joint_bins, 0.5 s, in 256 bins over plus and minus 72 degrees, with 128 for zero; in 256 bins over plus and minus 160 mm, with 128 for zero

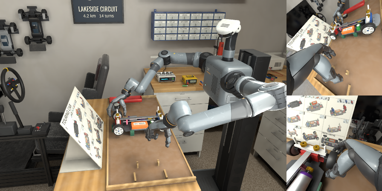R joints 81 48 -97 87 57 -23 90, 707 -24 70, -1 49 -87, 100 2 0, 73, tips 17 2 123, 28 92 125, 6 92 125, -13 40 66. L joints 36 106 -53 98 -43 45 124, 512 373 146, 0 0 -100, -74 68 0, 73, tips 17 -2 123, 28 -91 125, 6 -92 124, -13 -40 66. Torso joints 653. Base. Camera 669 1166 737, -10 -91 -41, -99 10 1

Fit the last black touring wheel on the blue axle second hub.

133 134 126 133 138 128 121 195 128 128 128 128 127 128 128 128 128 128 128 128 128 128 128 128 128 128 128 196 128 128 128 128 128 128 128 128 128 128 128 128 128 128 128 128
